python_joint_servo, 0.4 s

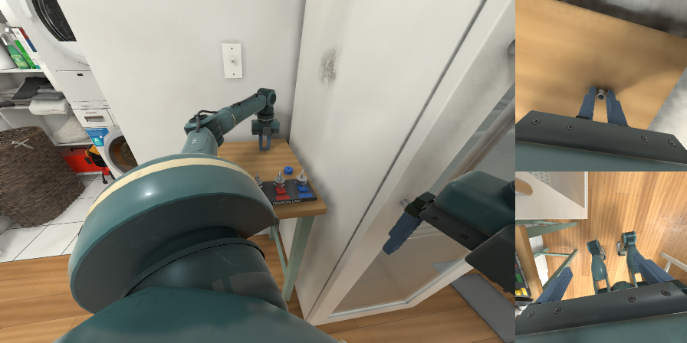R joints 111 5 -77 105 -66 98 -76, 283 56 167, 0 0 -100, 0 -100 0, 110. L joints 65 79 -53 55 79 -98 47, 382 678 17, 0 0 -100, 96 -29 0, 20. Torso joints 255. Base. Head 65 36. Camera 67 79 379, 34 73 -59, 90 -43 0
right.servo_j([1.934, 0.081, -1.342, 1.831, -1.150, 1.712, -1.319])
right.gripper.move(0.110)
left.servo_j([1.128, 1.378, -0.917, 0.968, 1.375, -1.704, 0.822])
left.gripper.move(0.020)
torso.move(0.255)
base.move(0.000, 0.000, 0.000)
head.move(1.130, 0.630)

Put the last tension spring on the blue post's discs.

left.gripper.move(0.007)
head.move(1.129, 0.630)
